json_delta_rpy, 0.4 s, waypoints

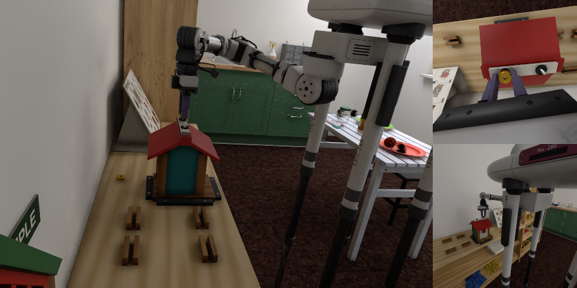R 662 -13 248, 1 1 -100, -12 99 0, 27. Base. Camera 772 977 528, -21 -91 -35, -98 18 11

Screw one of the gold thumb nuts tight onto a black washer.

{"arm": {"position": {"x": -0.7, "y": 0.9, "z": -1.0}, "rotation": {"roll": 0.1, "pitch": 0.6, "yaw": -53.7}, "grip": 0.00}, "base": {"forward": 0.0, "left": -0.1, "turn_left": 0.0}}
